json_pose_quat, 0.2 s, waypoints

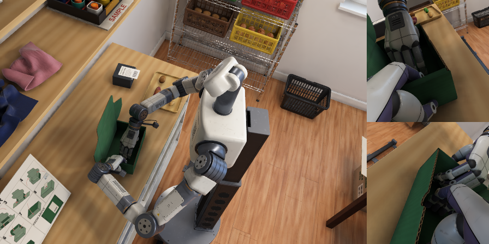R 400 -56 867, 2 0 -100, 23 97 1, 66, tips 13 6 124, 21 87 125, 4 88 125, -13 87 121, -27 89 109. L 417 66 877, -33 -10 -94, 8 99 -14, 3, tips 19 -40 120, 22 -58 123, 4 -58 122, -12 -58 120, -27 -61 109. Base. Camera 275 860 2366, -7 -61 -79, -98 -8 15
{"right": {"position": [0.400, -0.056, 0.867], "rotation": [0.008, 0.115, 0.993, 0.002], "gripper": 0.066, "thumb": [0.013, 0.006, 0.124], "index": [0.021, 0.087, 0.125], "middle": [0.004, 0.088, 0.125], "ring": [-0.013, 0.087, 0.121], "little": [-0.027, 0.089, 0.109]}, "left": {"position": [0.417, 0.066, 0.877], "rotation": [0.166, -0.049, -0.983, 0.061], "gripper": 0.003, "thumb": [0.019, -0.040, 0.120], "index": [0.022, -0.058, 0.123], "middle": [0.004, -0.058, 0.122], "ring": [-0.012, -0.058, 0.120], "little": [-0.027, -0.061, 0.109]}, "base": [0.000, 0.000, 0.000]}

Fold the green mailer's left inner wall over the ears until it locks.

{"right": {"position": [0.400, -0.058, 0.859], "rotation": [0.000, 0.114, 0.994, -0.001], "gripper": 0.065, "thumb": [0.016, 0.008, 0.124], "middle": [0.004, 0.089, 0.126]}, "left": {"position": [0.415, 0.062, 0.854], "rotation": [0.208, -0.036, -0.976, 0.056], "gripper": 0.001, "thumb": [0.020, -0.068, 0.106], "index": [0.020, -0.044, 0.117], "middle": [0.004, -0.054, 0.121], "ring": [-0.012, -0.056, 0.119]}}
